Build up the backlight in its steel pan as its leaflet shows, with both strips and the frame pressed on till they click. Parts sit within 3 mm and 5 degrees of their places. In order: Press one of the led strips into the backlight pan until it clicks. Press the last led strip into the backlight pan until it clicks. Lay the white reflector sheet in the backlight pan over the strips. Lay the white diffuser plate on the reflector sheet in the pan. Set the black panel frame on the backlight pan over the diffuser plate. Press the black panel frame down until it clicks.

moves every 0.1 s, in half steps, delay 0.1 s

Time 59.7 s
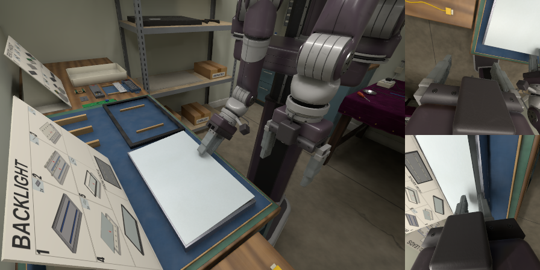C535 R507608379447576462562565544027e538495399 L549576332500600498441502581094e576460361

R510498509
hold
hold
hold
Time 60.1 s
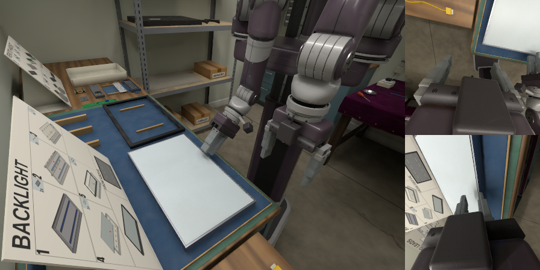C535 R510608381447576462561566544027e541495399 L549576332500600498441502581094e576460361

R507476510501500498506
R507456519504500495500
R473460524510500486500
R431474524517502478500
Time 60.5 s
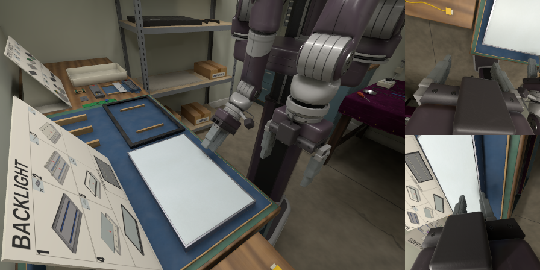C535 R511603383448577462563564545033e541490400 L549576332500600498441502581094e576460361

R408486532518502472500
R403492543518500474500
R410494556515500477500
R417496566514500481500
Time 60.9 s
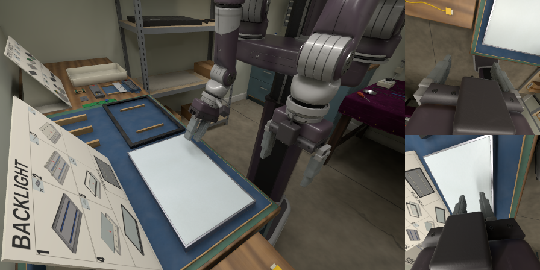C535 R493600389463589473572546551033e517480408 L549576332500600498441502581094e576461361

R424498572513502485500
R428502580513502485500
R435504586512502487500
R439504591513500489500
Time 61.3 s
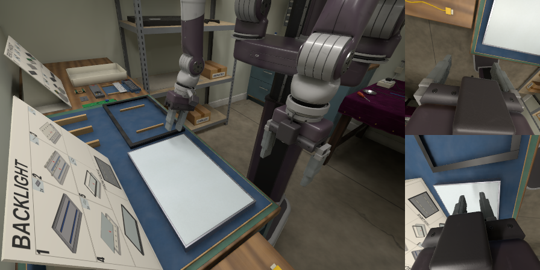C535 R478600402473594480577533554033e499477422 L549576332500600498441502581094e576460361

R447506593513500491500
R452506597513502491500
R461508601513502491500
R467508603513500491500
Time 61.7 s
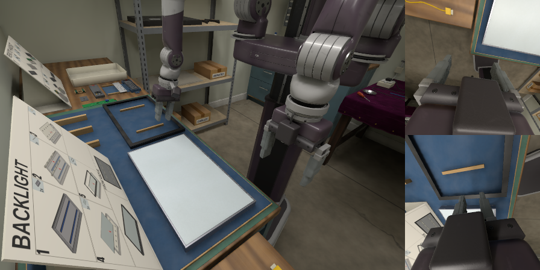C535 R466601421482598488579522557033e487477436 L549576332500600498441502581094e576460361

R473510605511500489500e453508566 Le500502500
R479510606508500488500
R484512603506500487500
R486512596505498489500
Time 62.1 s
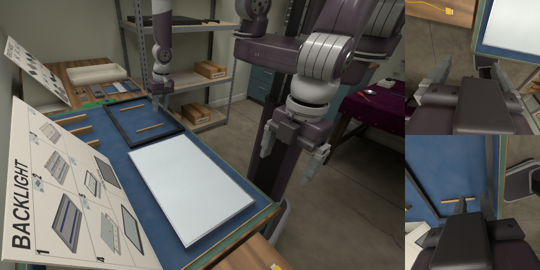C535 R459604446491600497581509558033e477478450 L549575332500600498441502581094e577460361

R490510580503498490500
R493506562502500492500
R496502536
R497500512
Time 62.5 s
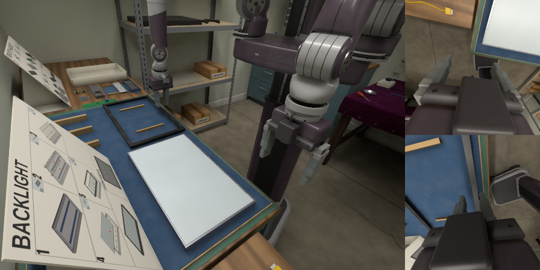C535 R457607463498600500581501559033e470480464 L549575332500600498441502581094e577461361

R500498500500500500500
hold
hold
hold
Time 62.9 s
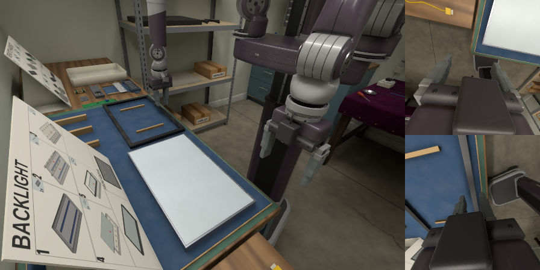C535 R457607465499600500581501559033e470481465 L549576332500600498441502581094e577461361

hold
hold
R502498499
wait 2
R504518501
R506534502501500498500
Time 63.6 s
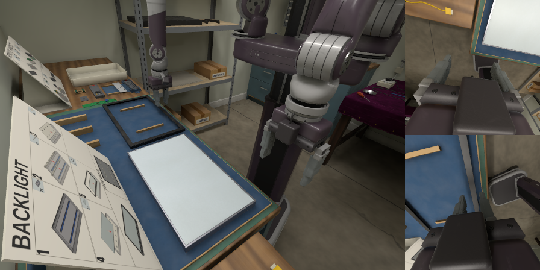C535 R457607465499600500581501559033e470481465 L549576332500600498441502581094e576461361

R506538502
R504530501
R504516501
hold
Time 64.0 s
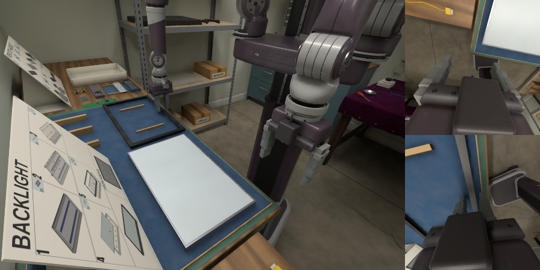C535 R457614465500600500581500559033e468488465 L549576332500600498441502581094e576461361

R502498499
R502498499500500500468
R502498501
hold
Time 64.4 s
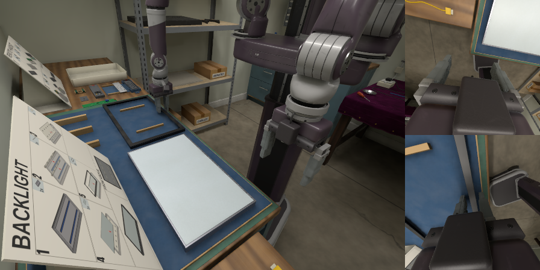C535 R457615465500600501581500559030e469489465 L549576332500600498441502581094e577461361

hold
R502494501
R502480501
R502466501
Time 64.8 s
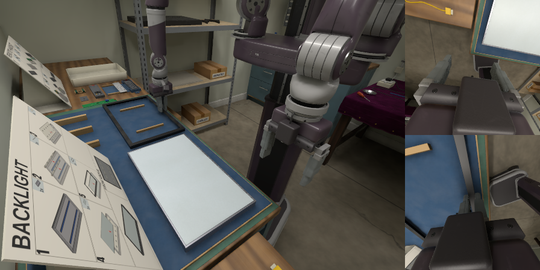C535 R457615465500600501581499559014e468489465 L549576332500600498441502581094e576461361

R504460499
R504464499
R502478501
R502490501
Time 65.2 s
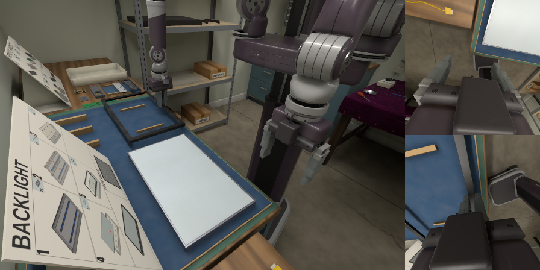C535 R457608465500600501581500559014e470482465 L549576332500600498441502581094e577461361

hold
R502498501499500502500
hold
hold
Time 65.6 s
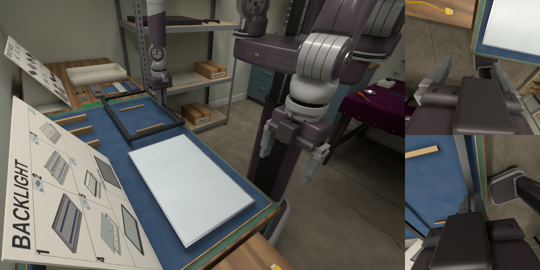C535 R457607465500600501581499559014e470481465 L549576332500600498441502581094e576461361

R519492476
R534488451499500502500
R549486429
R561488415
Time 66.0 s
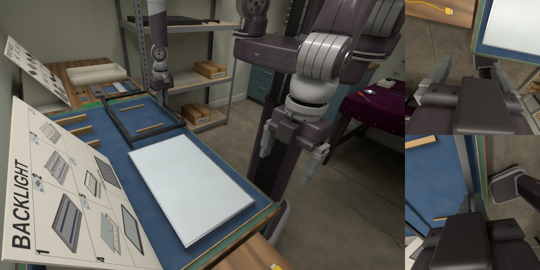C535 R460606460500600500581500559014e471480461 L549575332500600498441502581094e577461361

R567488409501498502500
R566488406
R564490406498498501500
R562492405
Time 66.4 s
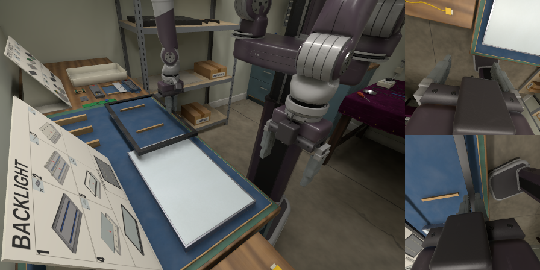C535 R473604442498600501580501559014e476477442 L549576332500600498441502581094e576461361

R564494406498498501500
R566496406
R564498406498500501500
R562498405498500501500
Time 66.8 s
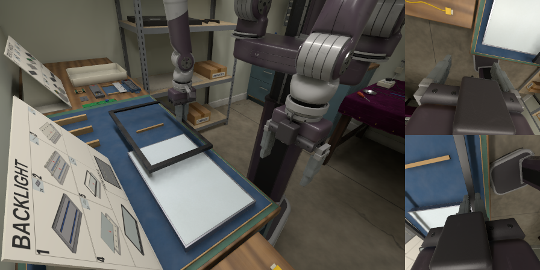C535 R484603424497600501580502560014e488476421 L549576332500600498441502581094e576460361

R562500405498498501500
R562502405498498501500e579504433
R562504403498498501500
R562504403498498501500
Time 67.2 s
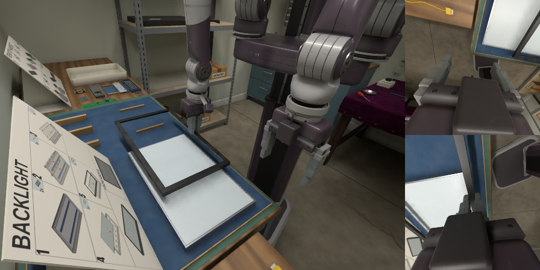C535 R497604405495600501580503560014e504477405 L549576332500600498441502581094e577460361

R560506403498498501500e567512446
R555508405e601542549
R554510411496498501500e583540536
R569504424
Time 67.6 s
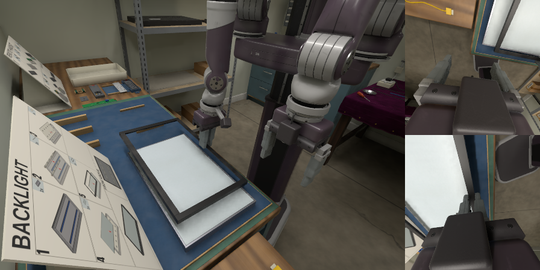C535 R508605387493600500580505560014e516480395 L549575332500600498441502581094e577461361

R577500439e586552580 L499494502499500502500
Re564554574
R548502476e539540569
R514500494e521532560
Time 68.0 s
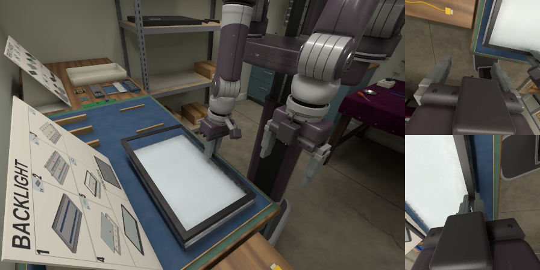C535 R513606377490600500580508560014e526483399 L549576332500600498441501581094e577460361

Re515530556
Re517530557
Re519530557
hold
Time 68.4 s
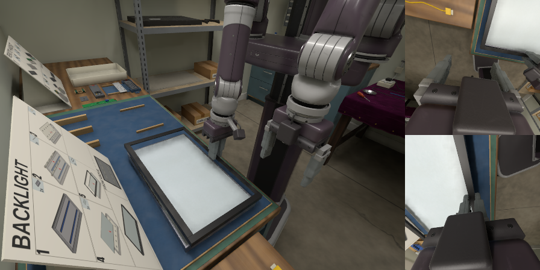C535 R516607375494600499579505561014e527484399 L549576332500600498441501581094e577461361

hold
R505502497500504500500e498502485 Le500502500
R506508500501506498500e494504476 Le502502501
R506514502e495510480 Le502502501
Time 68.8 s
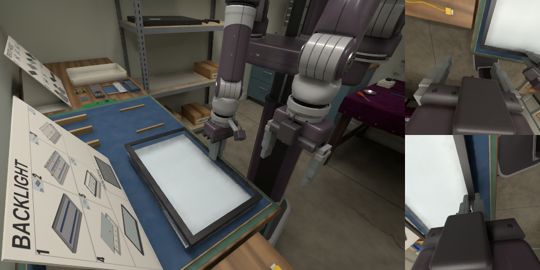C535 R517607374494600499580505560014e527484398 L549576332500600498441501581094e577461361

R501514502
R497508503
R493500502
R491498504
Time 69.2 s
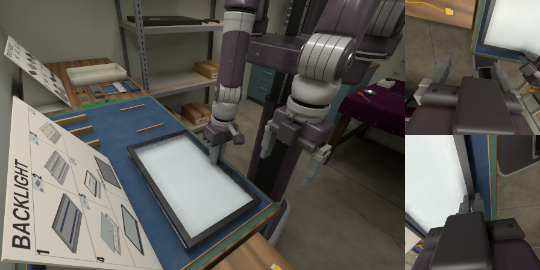C535 R517610374495600500581504558014e526486395 L549576332500600498441501581094e577461362

R491498504
R494500500
R498502501501502498500
hold
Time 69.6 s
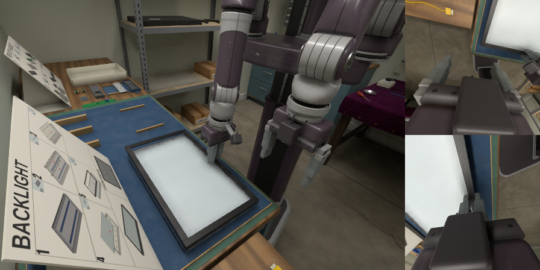C535 R515610375495600500581504558014e525486395 L549576332500600498441501581094e577461362

hold
R500498500498500499500
hold
hold
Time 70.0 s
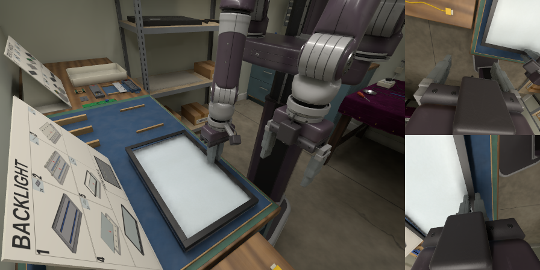C535 R515610375496600500581503558014e524486394 L549576332500600498441501581094e577461362

hold
R502488499499498502500
R505476497498498506500
R507472496498496508500
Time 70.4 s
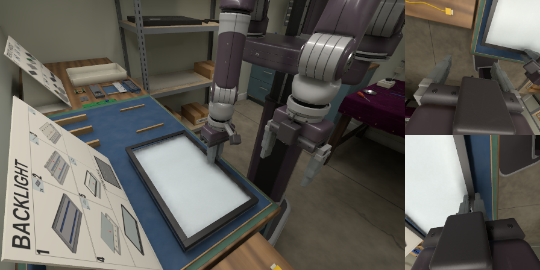C535 R516610375496600500581503558014e524485394 L549576332500600498441501581094e577461362

R508476500500498506500
R506484502501498504500
hold
hold
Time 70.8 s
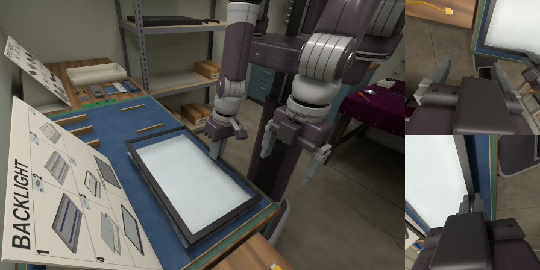C535 R517605374492600499580507560014e527481395 L549576332500600498441501581094e577461362

hold
hold
hold
R501498504
